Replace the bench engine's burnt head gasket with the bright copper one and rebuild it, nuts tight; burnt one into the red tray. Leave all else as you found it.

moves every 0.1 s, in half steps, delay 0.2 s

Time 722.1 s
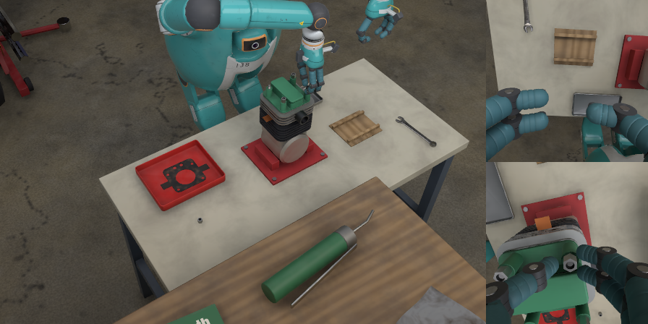C549 R546769560500600500552500414017t500483646i512517647m488517647e476694541 L597756599500600500418500443032t500525629i512476630m488476630e619712669

R499500498500388500500e498522485
R499500498500388500500
R501500497501388502500
R500502496501388502500e504528486
R501500497500388500500
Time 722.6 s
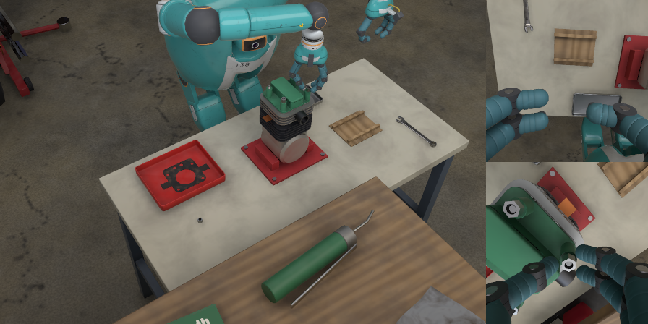C549 R546769560500600500600500501016t500483646i512516647m488516647e475701536 L597756599500600500418500443032t500525629i512476630m488476630e619712669

R502500499500388500500e499518491
R502502499500388500500
R502500499500388500500
R502500499500386500500t500504500i500496500m500495500e504522491
R502500499500386500500t500505500i500495500
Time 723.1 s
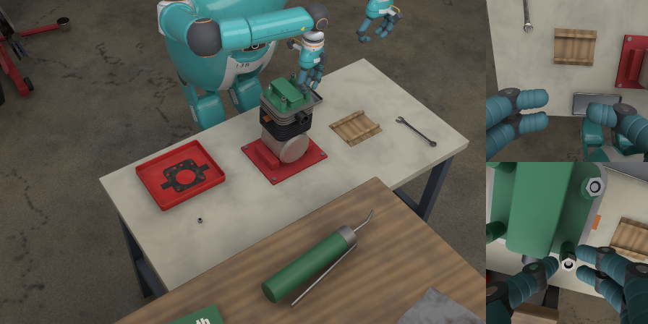C549 R546769559500600500550500587016t500483646i512516647m488516647e476708533 L597756599500600500418500443032t500525629i512476630m488476630e619713669

R500500500500396500500t500505500i500495500m500494500
R500502500500434500500t500505500i500495500m500494500e502512496
R501500502500476500500t500505500i500495500m500494500
R501500502500508500500t500500499i500495500m500499500
R500500500500528500500t500499499i500495500m500500499
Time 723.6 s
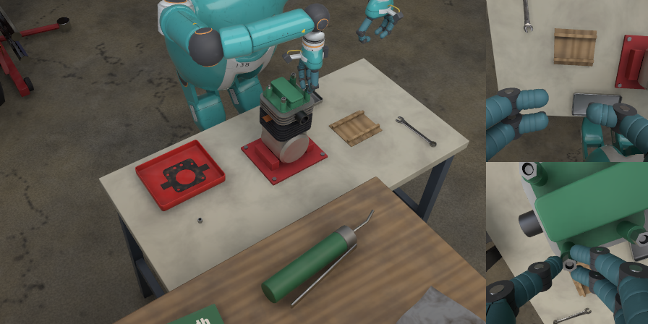C549 R547769559500600500471500596005t500488646i512510647m488510647e477713531 L597756599500600500418500443032t500525629i512476630m488476630e619712669

R498500501500560500500t500505498i500498499m500496498
R498500501500588500500t500510497i500496498m500492497e499482505
R500500500500600500500t500513496i500495497m500490497
R498500501500602500500e493476508
R499500503500604500500
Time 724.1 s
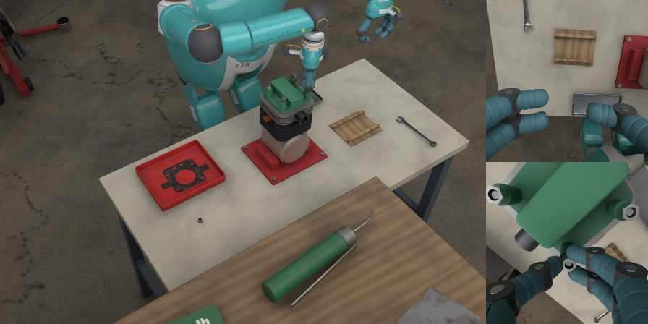C549 R546769559500600500520500598002t500489646i512508647m488509647e477711532 L597756599500600500418500443032t500525629i512476630m488476630e619712669

R499500503500604500500t500512495i500494497m500491496e497474511
R499500503500604500500t500513494i500493497m500490496
R501500502500604500500t500514493m500489495
R501500502500604500500i500493497e500478512
R502500503500598500500
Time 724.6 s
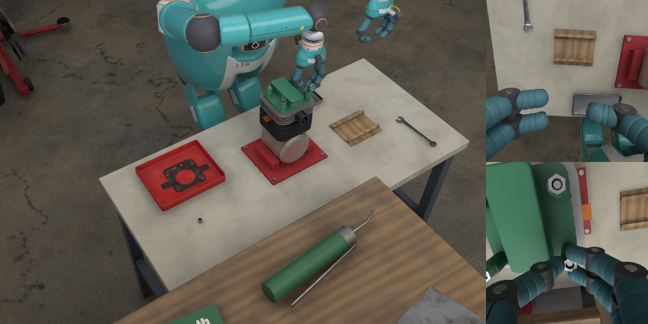C549 R546769559500600500592500540000t500490646i512507646m488508647e476705534 L597756599500600500418500443032t500525629i512476630m488476630e619712669

R501498502500562500500
hold
hold
hold
R503500501500520500500
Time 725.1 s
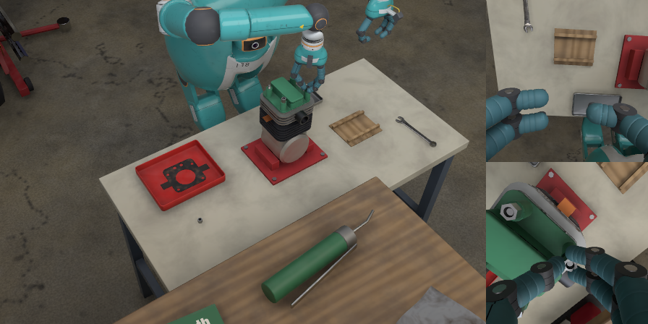C549 R546769560500600500599500485000t500490645i512507646m488508647e475701536 L597756599500600500418500443032t500525629i512476630m488476630e619712669

R503500501500540500500
R503498501500548500500e501486509
R501500502500550500500
R503500501500550500500
R503498501500548500500
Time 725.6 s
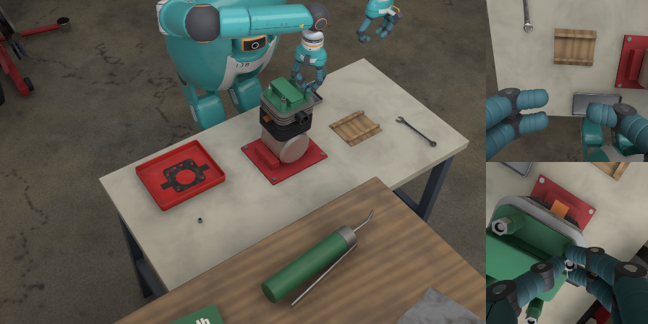C549 R546769560500600501589501454000t500490645i512507646m488508647e476699537 L597756599500600500418500443032t500525629i512476630m488476630e619713669

R503500501500548500500e502484511
R503500501500550500500
R503500501500550500500
R502500499500548500500
R501500502500548500500
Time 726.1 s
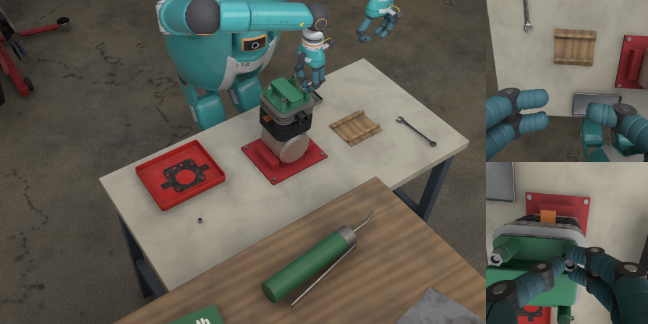C549 R546769560500600501559501420000t500490645i512507646m488508647e476696539 L597756599500600500418500443032t500525629i512476630m488476630e619712669

R501500502498548501500
R502500499498548501500e503484512
R502500499500548500500
R500500500500548500500
R500500500500548500500
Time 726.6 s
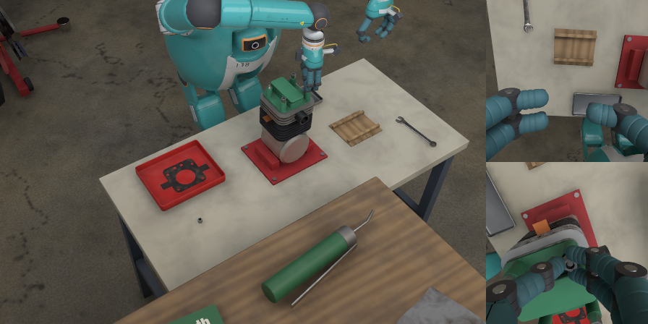C549 R546769560500600500523500403000t500490645i512507646m488508647e476693541 L597756599500600500418500443032t500525629i512476630m488476630e619712669

R500500500500548500500e501484513
R500500500500548500500
R500498500500548500500
R500500500500548500500t500511495i500493497
R500500500500548500500
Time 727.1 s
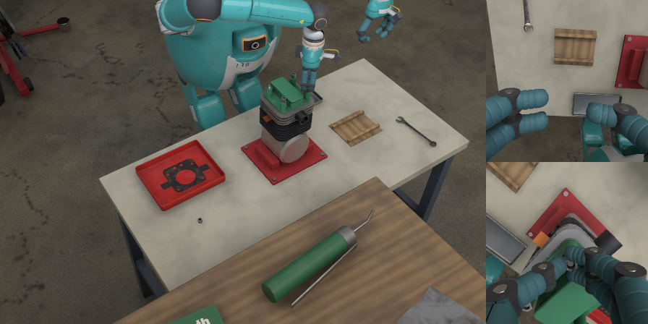C549 R547769560500600500478500402000t500492645i512506646m488507646e476690544 L597756599500600500418500443032t500525629i512476630m488476630e619712669

R500500500500548500500
R500500500500548500500e503484517
R500500500500546500500t500510496i500493497m500491497
R498500501500528500500t500508496i500495498m500493497
R498508501501510502500t500505498m500491496
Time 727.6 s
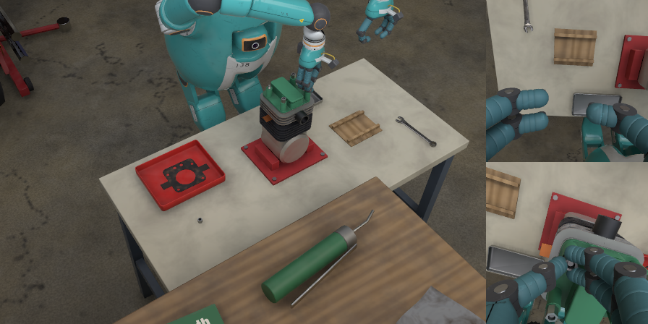C549 R547769560501600500438500422000t500493644i512505646m488508646e477687547 L597756599500600500418500443032t500525629i512476630m488476630e619712669

Rt500506497i500496498m500490496
Rm500490495
Ri500496498
R498502501
R498496501
R498490501
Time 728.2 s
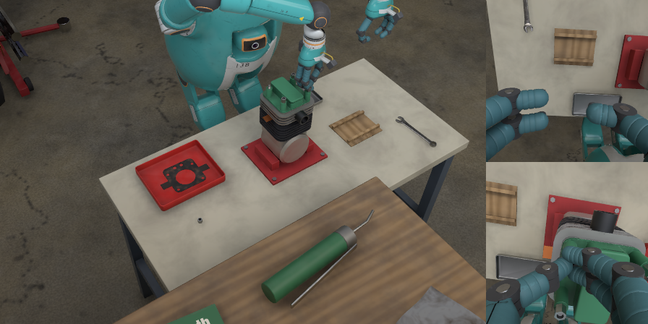C549 R547768560500600500431500428000t500497643i512503645m488508647e477685549 L597756599500600500418500443032t500525629i512476630m488476630e619713669

R498484501
R499478503t500501499i500502500m500496498
R499476503t500490501i500511501m500507499
R500480500t500481503i500516502m500516501
R499482498t500481503i500517502m500516501
